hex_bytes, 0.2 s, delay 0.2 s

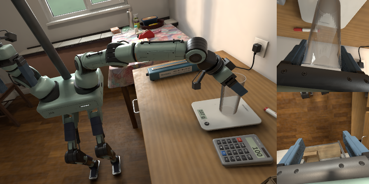R -442 207 434, 0 100 0, 99 0 11, 94. L 296 381 490, 67 74 3, -4 0 100, 77. Camera 525, -11 57 81, 98 18 0

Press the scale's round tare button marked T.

8008008008008008000008248017E37F78147F4000
